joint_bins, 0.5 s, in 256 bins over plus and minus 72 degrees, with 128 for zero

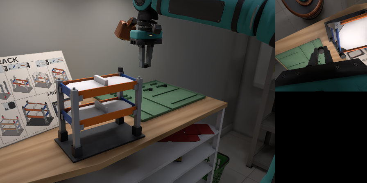R joints 19 -10 94 0 97 14, 513 -161 257, 0 -1 -100, 55 83 -1, 19. Camera 220 653 446, 34 -88 -33, -93 -38 4

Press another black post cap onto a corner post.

116 124 131 128 128 138 0
